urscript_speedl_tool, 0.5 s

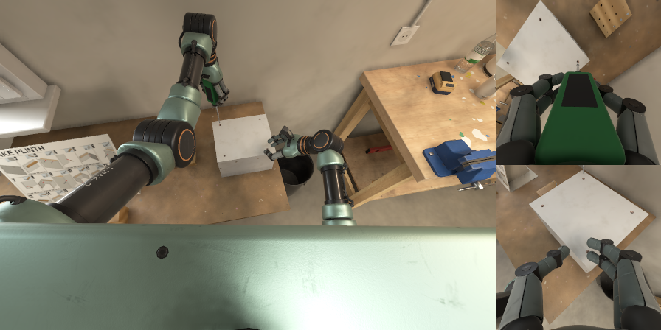R 84 678 390, -63 70 35, 49 0 87, 25, tips 0 -22 146, 12 21 146, -12 21 147. L -121 562 531, -1 100 0, -82 -1 57, 35, tips 0 26 145, 12 -26 146, -12 -26 146. Base. Camera 897, 0 91 42, 100 0 0

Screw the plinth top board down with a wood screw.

speedl(in_tool([0.000, 0.000, 0.000, 0.00, 0.00, 0.00]), a=5) # right
rq_move(202) # right
set_thumb([0.000, 0.000, 0.000]) # right
set_index([0.000, 0.000, 0.000]) # right
set_middle([0.000, 0.000, 0.000]) # right
speedl(in_tool([0.002, 0.002, 0.023, 0.00, 0.00, 0.00]), a=5) # left
rq_move(215) # left
set_thumb([0.000, 0.000, 0.000]) # left
set_index([0.000, 0.000, 0.000]) # left
set_middle([0.000, 0.000, 0.000]) # left
set_base([0.000, 0.000, 0.000])
